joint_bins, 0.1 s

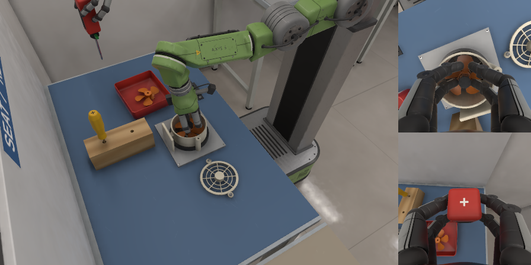R joints 4 7 63 54 35 -94 110, 724 -219 297, 70 6 -71, 8 -100 0, 35, tips 18 -26 146, 18 25 146, -18 25 146, -18 -26 146. L joints -8 19 47 27 45 -132 -57, 558 143 68, -20 8 -98, 38 92 0, 6, tips 18 13 144, 18 -9 143, -18 -19 146, -18 19 146. Torso joints 746. Base. Camera 818 650 747, -30 -54 -79, -88 48 1

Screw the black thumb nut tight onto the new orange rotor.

128 128 128 128 128 128 128 41 128 128 128 128 128 128 128 128 128 128 128 128 125 125 123 141 120 128 84 11 128 128 128 128 128 128 128 128 128 128 128 128 128 128 128 128
